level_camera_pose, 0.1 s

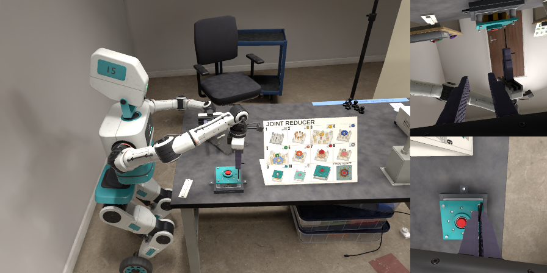R 94 842 968, 0 100 1, -16 1 -99, 3. L -19 828 1199, 3 0 -100, 100 0 3, 36. Base. Camera 990, -3 57 82, 100 6 0
R523711492500600501484501401003 L495707550503500400600500503036 B500500500

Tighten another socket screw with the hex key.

R523711492500600500533500405000
